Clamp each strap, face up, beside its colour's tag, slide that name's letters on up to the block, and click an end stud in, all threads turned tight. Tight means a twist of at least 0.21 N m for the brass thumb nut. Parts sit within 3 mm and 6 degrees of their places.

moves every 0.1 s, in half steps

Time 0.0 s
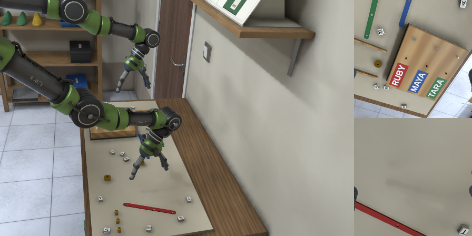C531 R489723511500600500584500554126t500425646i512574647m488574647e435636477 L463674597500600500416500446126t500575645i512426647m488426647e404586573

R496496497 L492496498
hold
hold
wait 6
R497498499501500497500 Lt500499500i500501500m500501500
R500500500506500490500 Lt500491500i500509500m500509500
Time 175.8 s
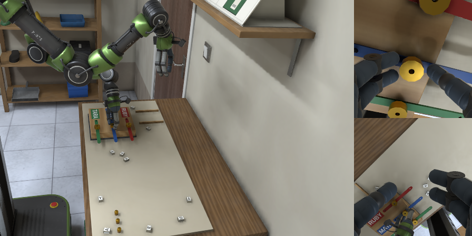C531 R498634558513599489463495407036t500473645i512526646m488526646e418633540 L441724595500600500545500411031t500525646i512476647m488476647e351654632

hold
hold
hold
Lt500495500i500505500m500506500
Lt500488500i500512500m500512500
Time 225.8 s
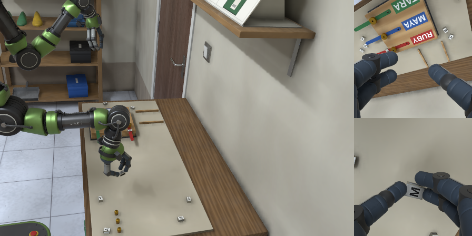C531 R462712497518595525560469574013t500484645i512511645m488518646e377651483 L416646643523596482529511595035t500527645i512475647m488474646e345651603

R490514588472390545500
R488514589476390543500
R485516593482386533500
R481518598489378517500
R479518598495372507500
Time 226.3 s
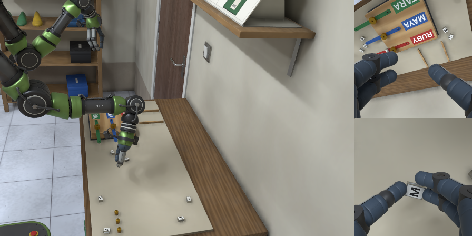C531 R459716517479598505487492599013t500484645i512511645m488518646e391642498 L416646643523596482529511595035t500527645i512475647m488474646e345651603

R477518602498370501500
R477518602500370500500
R477520602502370499500
R478520601502368499500
R478522601502368499500
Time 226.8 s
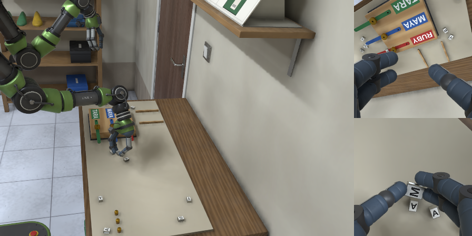C531 R455720538483597484411492545013t500484645i512511645m488518646e381645505 L415646644523596482529511595035t500527645i512475647m488474646e345651603

R478520601502370499500
R478520597502374499500t500507497i500499499m500490497
R479518590503382498500
R483514571503404498500
R489508550504432500500
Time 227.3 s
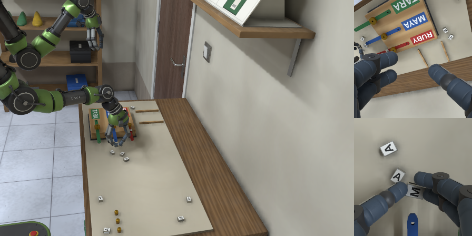C531 R451725558503597476409492459012t500485644i512510644m488518647e373648506 L415646644523596482529511595035t500527645i512475647m488474646e345651603

R495504528504462500500
hold
hold
hold
hold
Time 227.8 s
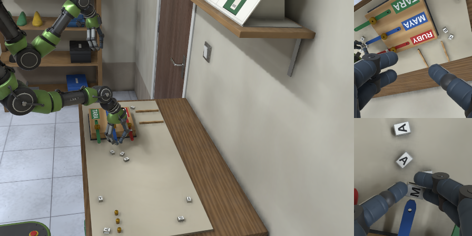C531 R451725562506597479417493444012t500485644i512510644m488518647e373648506 L416646644523596482529511595035t500527645i512475647m488474646e345651603

Rt500505499i500500501
R498498497500500500500
R497498495
R496498493
Rt500507498m500489497
